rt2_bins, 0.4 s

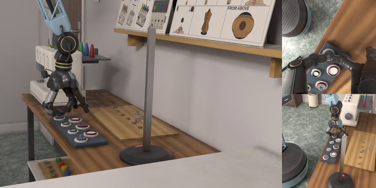R 657 127 31, -6 8 -99, 79 61 0, 6, tips 0 -17 157, 30 116 164, 0 13 158, -30 116 164. Camera 507 -1286 418, 31 93 -21, 95 -31 4

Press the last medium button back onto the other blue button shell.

0 129 128 131 128 128 128 233 128 125 128 128 128 128 128 130 128 128 128 128
